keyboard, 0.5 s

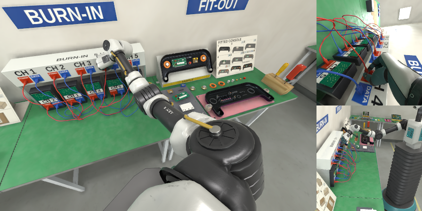R -315 445 676, -31 72 62, -90 0 -44, 0, tips 22 38 123, 16 59 126, 6 45 62, -10 43 56, -22 41 51. Base. Head -49 49. Camera 688, 1 76 65, 100 -2 0

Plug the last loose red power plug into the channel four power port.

> d8 r13 s26 z16 thumb -5 -14 1 index 0 15 0 middle 0 -1 5 ring 1 -2 5 little 0 -1 4
